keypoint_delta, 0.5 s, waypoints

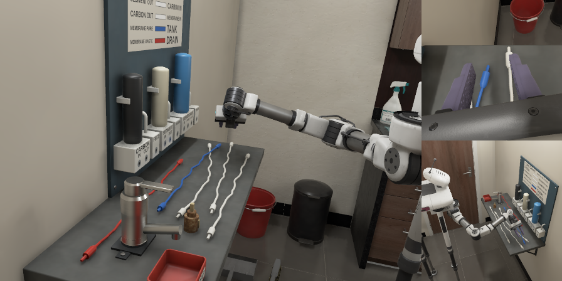R 94 359 1306, -1 61 79, 100 1 0, 44. Camera 466, 2 31 95, 100 -7 0

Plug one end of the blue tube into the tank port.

R447519505527495511526493494
